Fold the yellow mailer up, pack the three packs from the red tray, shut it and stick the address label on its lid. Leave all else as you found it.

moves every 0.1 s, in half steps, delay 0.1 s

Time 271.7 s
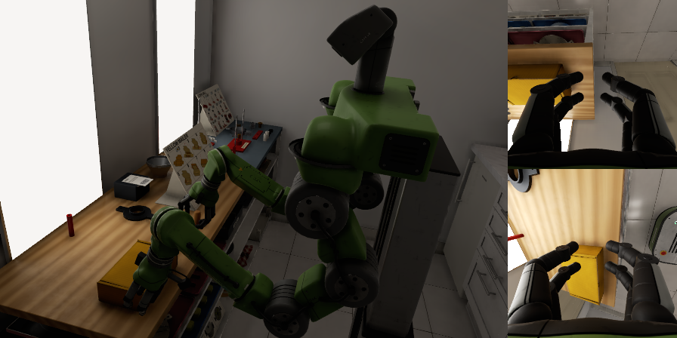C524 R460671527464593512588538472039t519473646i518528647m482528647r482472646e553640505 L443674433468594510470500405027t519522646i518479646m482478646r482521647e529651410

hold
R502498499
Re496500499 L502498499e497504499
Re494506500 Le494510500
R502498499e494510500 L502498499e492512500
Re494510500 Le494510500
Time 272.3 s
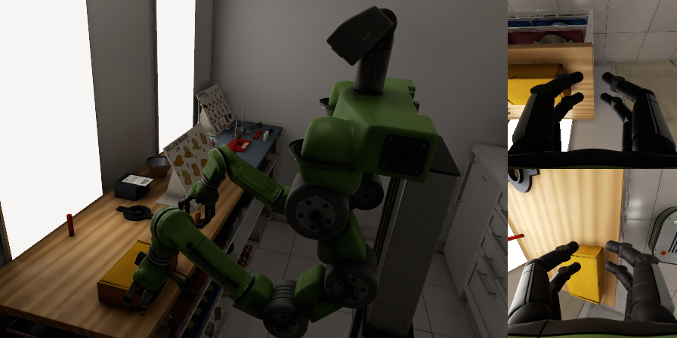C524 R460670527464593512588537472039t519473646i518528647m482528647r482472646e553641505 L443674433468594510470500405027t519522646i518479646m482478646r482521647e529651410

Re494506500 Le496506499
Re496504499 Le496504499
Re496502499 Le497504499
hold
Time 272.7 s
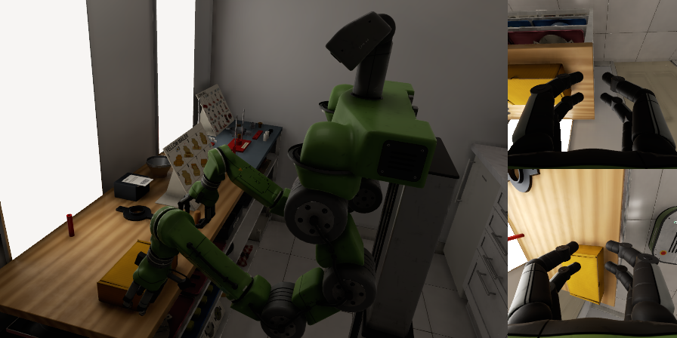C524 R460670527464593512588538472039t519473646i518528647m482528647r482472646e552642505 L443674433468594510470500405027t519522646i518479646m482478646r482521647e528653410

Re498500501 Le498502501
Re496508501 L502498499
hold
hold
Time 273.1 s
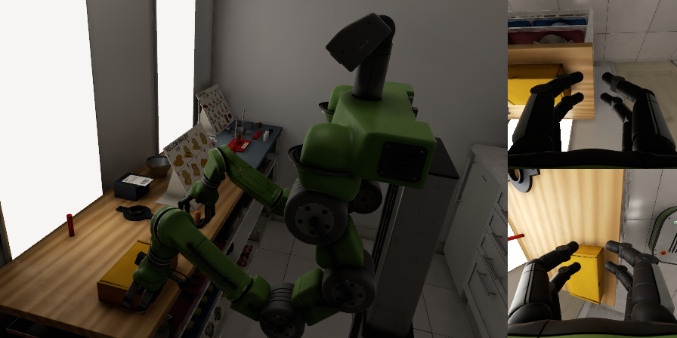C524 R460670527464593512588538472039t519473646i518528647m482528647r482472646e552643505 L443673433468594510470500405027t519522646i518479646m482478646r482521647e527654410

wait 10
R502498499
hold
hold
hold
B501500497
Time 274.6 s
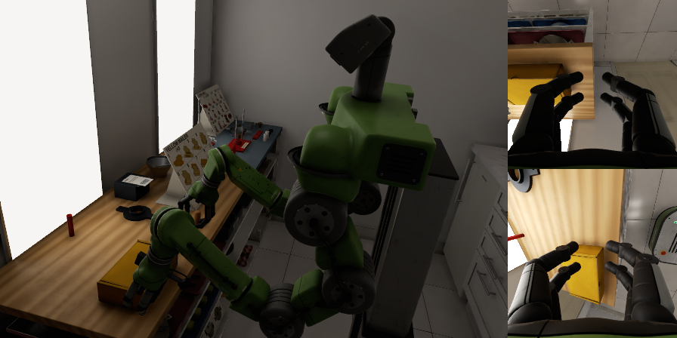C524 R460670527464593512588538472039t519473646i518528647m482528647r482472646e552643505 L443673433468594510470500405027t519522646i518479646m482478646r482521647e527654410

B503498489
B506496477
B510493464
B513491452
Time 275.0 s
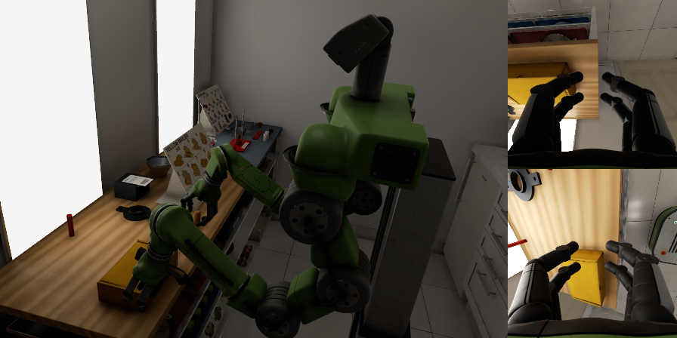C524 R463670532465593514587538468039t519473646i518528647m482528647r482472646e552643507 L441673439468594512466500406027t519522646i518479646m482478646r482521647e525654413

B516489441
B518488433
B520487426
B521486422
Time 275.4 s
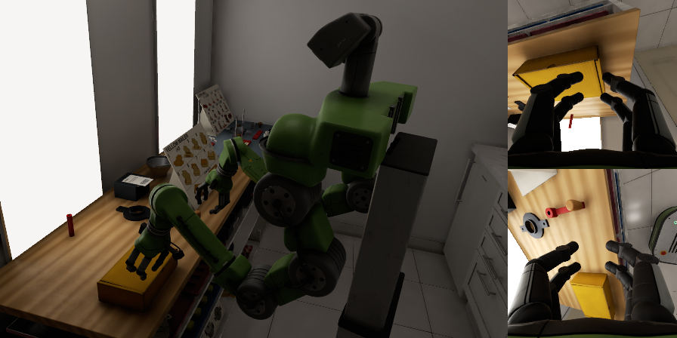C524 R475670560468593520579538452039t519473646i518528647m482528647r482472646e559643517 L436674473471594518448500415027t519522646i518479646m482478646r482521647e512654431

B521485419
B521484419
B521485420
B520486424
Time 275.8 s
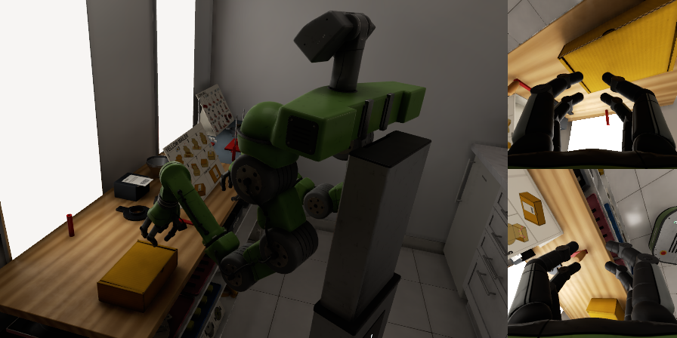C524 R494670584473593526568537437039t519473646i518528647m482528647r482472646e566643524 L438674507475594523432500427027t519522646i518479646m482478646r482521647e505654447

B519487430
B517489439
B514491448
B510493459
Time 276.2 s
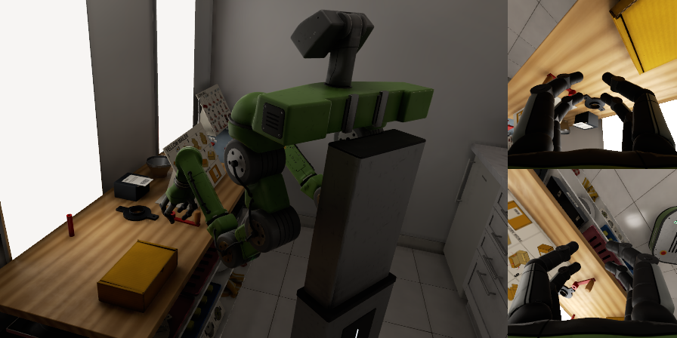C524 R518670605479593531553537424039t519473646i518528647m482528647r482472646e577643531 L447674541481594527418500443027t519522646i518479646m482478646r482521647e500654471

B508495471
B504497485
hold
hold
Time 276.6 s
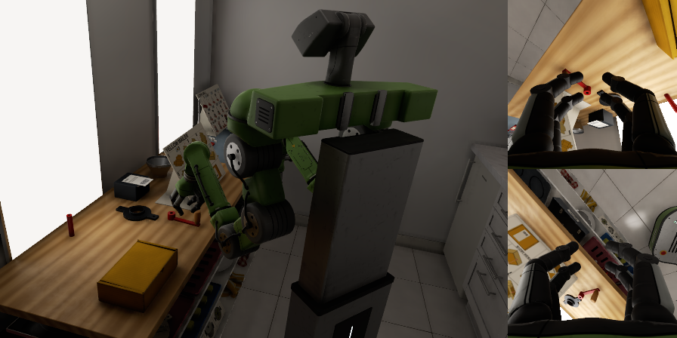C524 R526670609480593532549538421039t519473646i518528647m482528647r482472646e580643533 L451673550482594529415500447027t519522646i518479646m482478646r482521647e500654477

hold
hold
hold
hold
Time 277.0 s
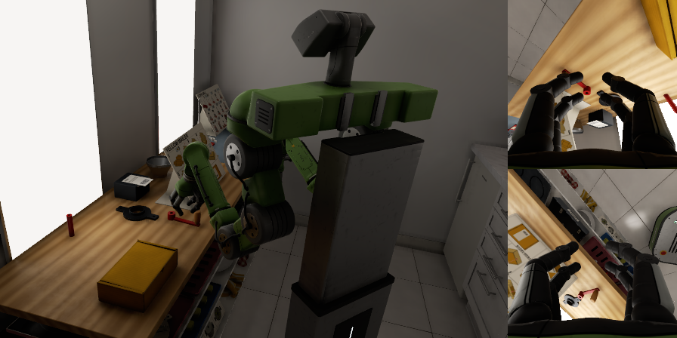C524 R525670609481593532549538421039t519473646i518528647m482528647r482472646e580643533 L451673549482594529415500447027t519522646i518479646m482478646r482521647e500654477

hold
hold
hold
R501502498 L501502498
R501516498e499516502 L501516498e499516502
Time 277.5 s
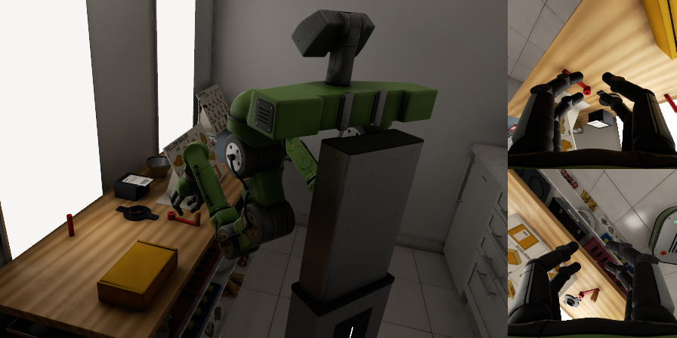C524 R525670609481593532549538421039t519473646i518528647m482528647r482472646e580643533 L451673549482594529415500447027t519522646i518479646m482478646r482521647e500654477

R501532498e500534500 L501532498e500534500
R501548498e500546500 L501548498e500546500
R500554500e501550498 L500554500e501550498
R501554498e501550498 L501554498e501550498
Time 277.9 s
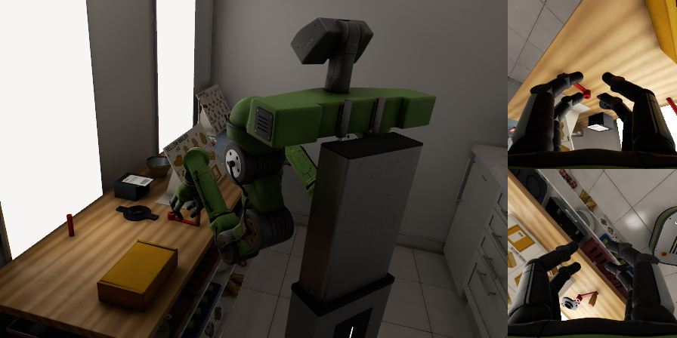C524 R525676609481593532549538421039t519473646i518528647m482528647r482472646e580649533 L451680549482594529415500447027t519522646i518479646m482478646r482521647e500660477

R501546498e500548500 L501546498e500548500
R501542498e500546500 L501542498e499546502
R501534498e498542503 L501534498e498542503
R501520498e498530503 L501520498e498528503
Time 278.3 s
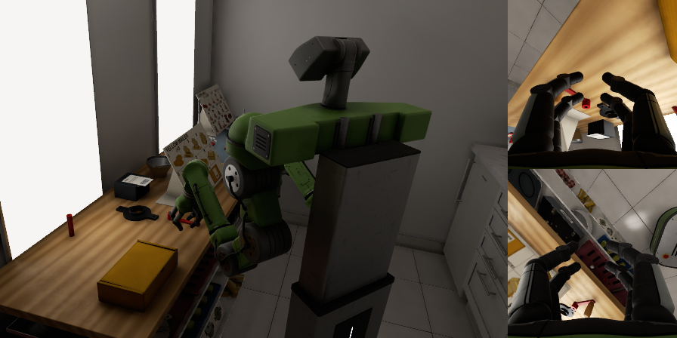C524 R525688609481593532549538421039t519473646i518528647m482528647r482472646e580661533 L451691549482594529415500447027t519522646i518479646m482478646r482521647e500672476

R501506498 L501506498
hold
hold
hold
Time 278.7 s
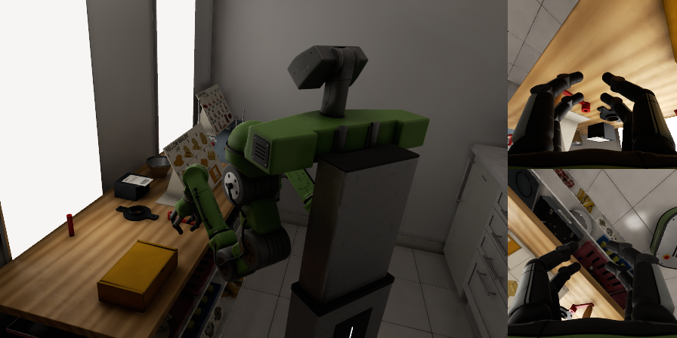C524 R525690609481593532549538421039t519473646i518528647m482528647r482472646e580663533 L451693549482594529415500447027t519522646i518479646m482478646r482521647e500673477

L496496502500502504500t500501500i500499500m500499500r500501500
L475482522498514522500i500498500
L449466544497528543500t500501500
L434458556495534556500i500499500r500501500
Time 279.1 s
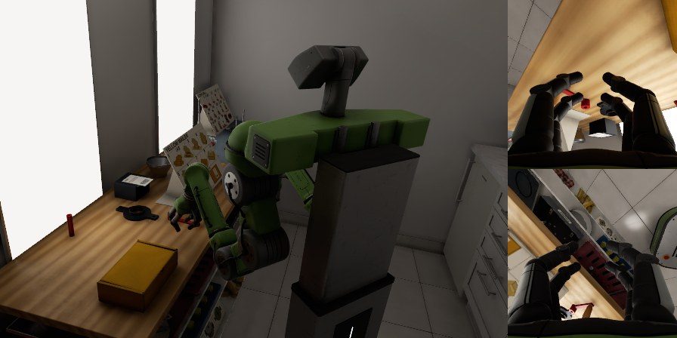C524 R525690609481593532549538421039t519473646i518528647m482528647r482472646e580663533 L445690553472591530411487456029t519522646i518477646m482478646r482522647e498673480

L432458556496536559500
L432458556496536559500
L432458556496536559500
L433466562498536560500
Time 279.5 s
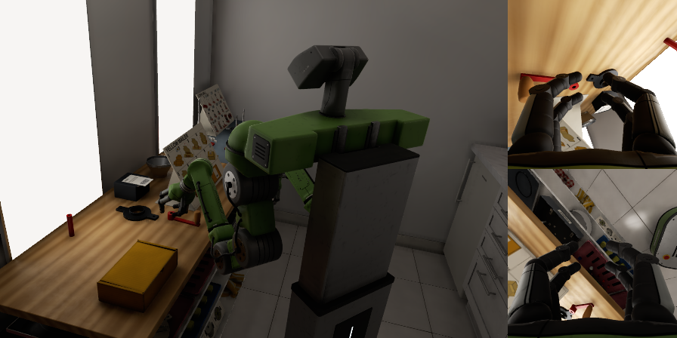C524 R525690609481593532549538421039t519473646i518528647m482528647r482472646e580663533 L432682564449578536414454476030t519523646i518477646m482478646r482523647e497674484

L434478567498538560500
L439490575498538560500
L442500577498536560500
L445506581498536560500
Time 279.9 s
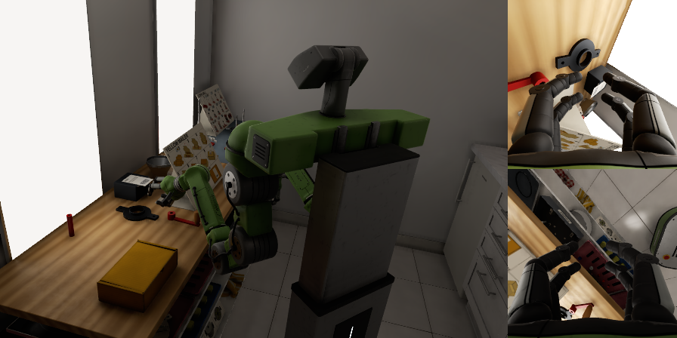C524 R525690609481593532549538421039t519473646i518528647m482528647r482472646e580663533 L418678579432555549437423499030t519523646i518477646m482477646r482523647e495677488

L445510581498534553500
L446510582499522535500
L450510584
L465516589
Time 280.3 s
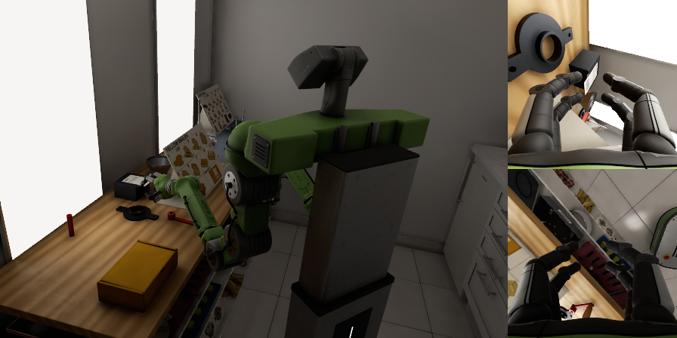C524 R525690609481593532549538421039t519473646i518528647m482528647r482472646e580663533 L405679599429535561464407510030t519523646i518477646m482477646r482523647e488677497

L482524593
L501534593
L511534585
L514524553
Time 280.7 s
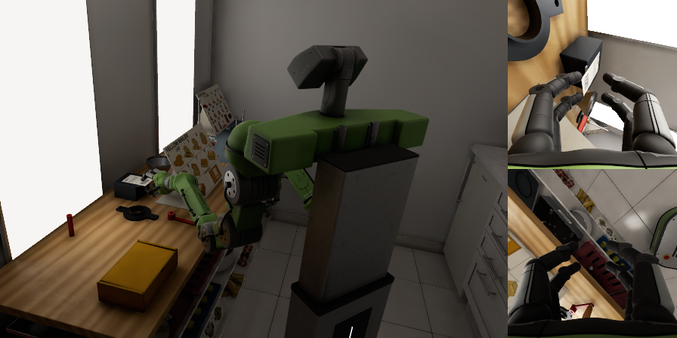C524 R525690609481593532549538421039t519473646i518528647m482528647r482472646e580663533 L403685616429534562464407510030t519523646i518477646m482477646r482523647e484673508

hold
L503502499
hold
L497502501t500498500i500502500m500502500r500497500
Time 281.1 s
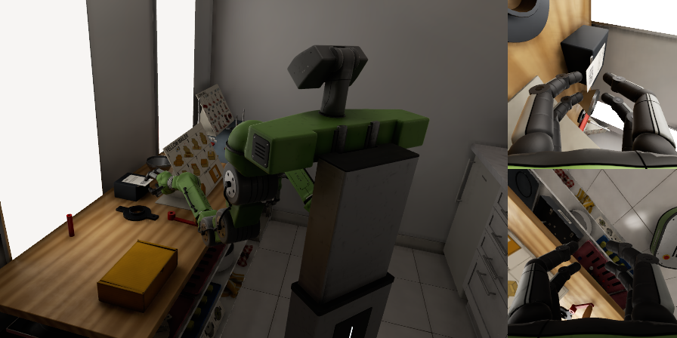C524 R525690609481593532549538421039t519473646i518528647m482528647r482472646e580663533 L404687620429534562464407510030t519523646i518477646m482477646r482523647e483671513

L485518517500502500500t500496500i500505500m500504500r500495500
L470532533t500496500r500495500
L465530537t500496500i500505500m500504500r500495500
L469516530t500496500i500505500m500504500r500495500
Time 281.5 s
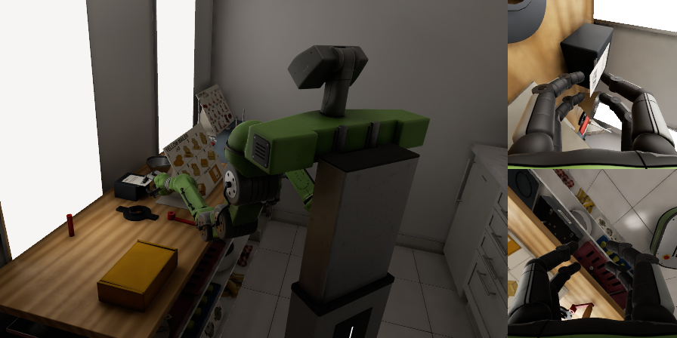C524 R525690609481593532549538421039t519473646i518528647m482528647r482472646e580663533 L400691625429534562464407510022t519519646i518481646m482481646r482519647e481669516

L483504515t500496500i500505500m500504500r500495500
Lt500496500i500505500m500504500r500495500
Lt500496500i500505500m500504500r500495500
Lt500496500i500505500m500504500r500495500
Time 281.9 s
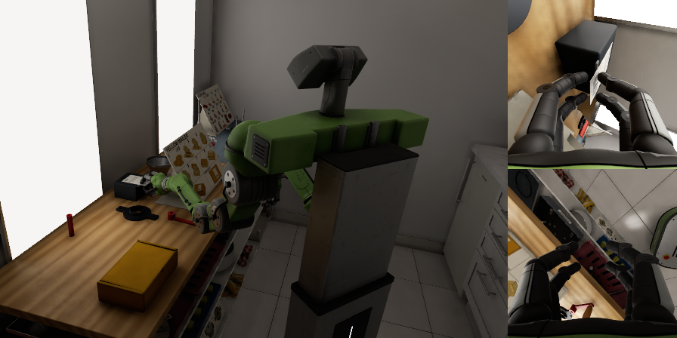C524 R525690609481593532549538421039t519473646i518528647m482528647r482472646e580663533 L397693628430534562464407510010t519513646i518487646m482486646r482512647e477665521

Lt500496500i500505500m500504500r500494500
Lt500496500i500505500m500504500r500494500
Lt500496500i500505500m500504500r500495500
L501498498t500501500i500505500m500504500
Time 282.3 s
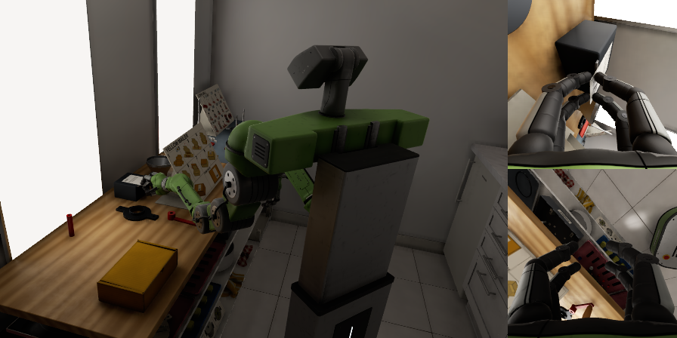C524 R525690609481593532549538421039t519473646i518528647m482528647r482472646e580663533 L397693628430534562464407510001t519510647i518492647m482489646r482507647e477665521

Lt500498499i500503499m500503499r500496498
Lt500493497i500508496m500508496r500491495
Lt500488495i500512493m500513493r500485492
Li500514492m500514493
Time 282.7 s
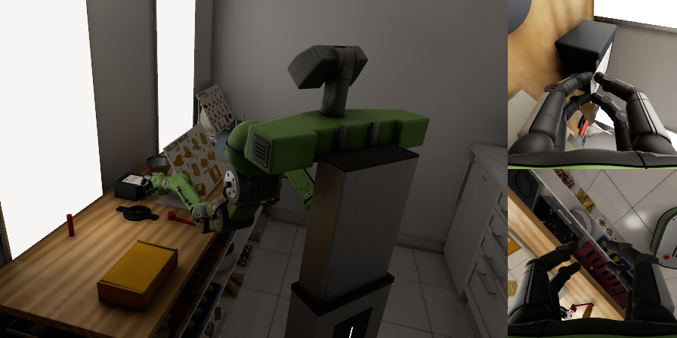C524 R525690609481593532549538421039t519473646i518528647m482528647r482472646e580663533 L397693628430534562464407510000t519508646i518495646m482493645r482502645e477665521

L501494498t500489495m500512495r500489494
L499488497i500515492m500510497r500488494
L495476497t500489495
L488464497m500513495r500487493
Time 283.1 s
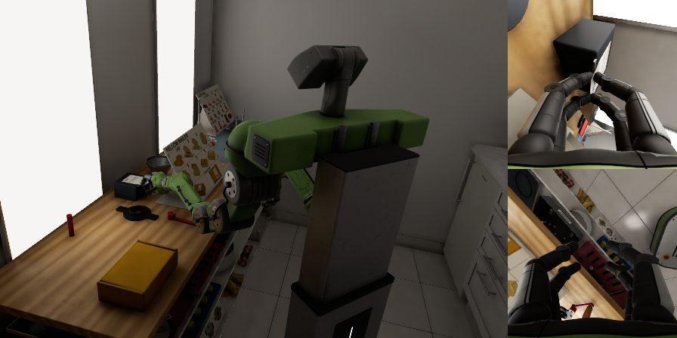C524 R525690609481593532549538421039t519473646i518528647m482528647r482472646e580663533 L397691628430534563464407510000t519507646i518495646m482493645r482501645e477665521

L482452496
L476442492
L474436489
L478430486t500492496i500512494m500512494r500490495
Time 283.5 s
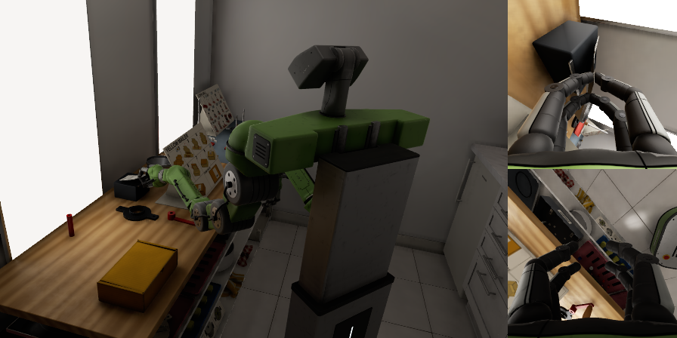C524 R525690609481593532549538421039t519473646i518528647m482528647r482472646e580663533 L393682628430534563464407510000t519507646i518496646m482492646r482501644e476663521

L478434472t500495498i500507497m500507497r500495498
L479440451t500497498i500505498m500505498r500497499
L485456427t500496498
L495474402i500506497m500507497r500495498
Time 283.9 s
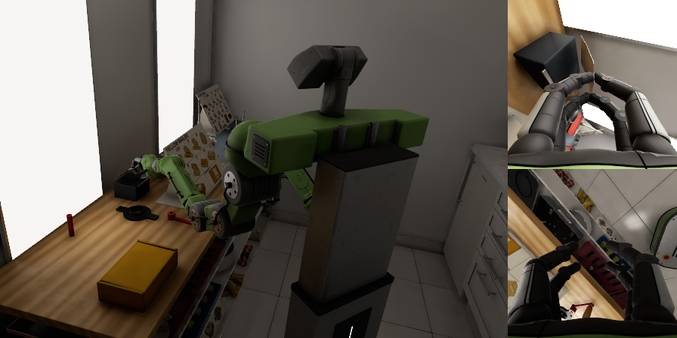C524 R525690609481593532549538421039t519473646i518528647m482528647r482472646e580663533 L388668618430534562464407510000t519508646i518495646m482491647r482502645e474663516

L519488398t500494497i500508496m500509495r500493497
L549492410t500493497i500510496m500512495r500491496
L572490423500502500500t500492496i500511495m500513494r500489495
L582490429500504500500t500491496i500513494m500515493r500488494
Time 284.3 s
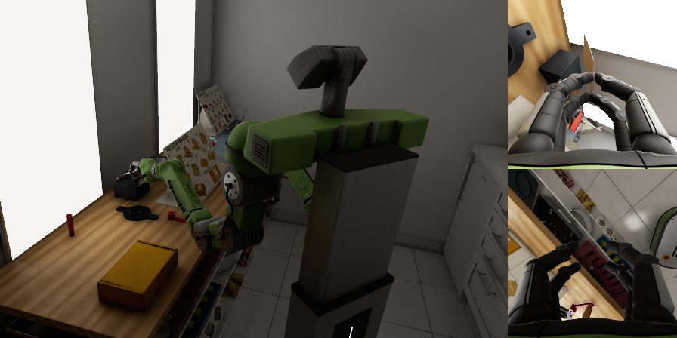C524 R525690608481593532549538421039t519473646i518528647m482528647r482472646e580663533 L394666602430534563464407510000t519507646i518495646m482491646r482502645e479670505

L584492434500508500500t500490495i500514492m500516492r500487493
L588498442500510500500
L593502450499510497500i500514493
L599506456499510497500
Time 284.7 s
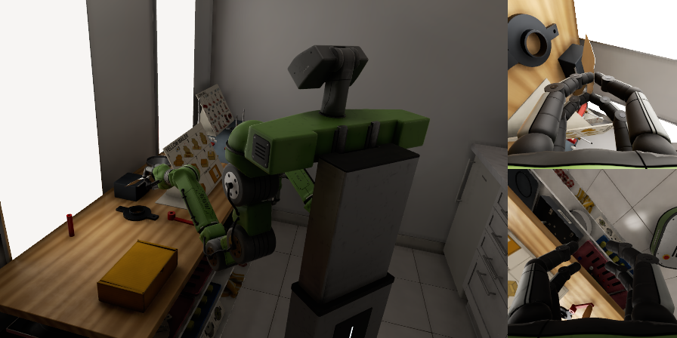C524 R525690609481593532549538421039t519473646i518528647m482528647r482472646e580663533 L415665588434535567464408513000t519507646i518496645m482491646r482501645e493677487

L600508461499510497500
L601510464500512500500
L602510462500512500500
L602510462498512499500
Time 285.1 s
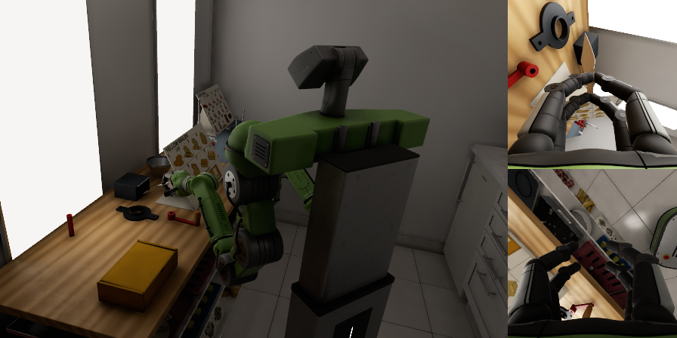C524 R525690609481593532549538421039t519473646i518528647m482528647r482472646e580663533 L432667581439535571464408515000t519507646i518496646m482491646r482501645e501679477

L600510461499510497500
L599510463501510498500
L602512462501512498500
L602510462499512497500
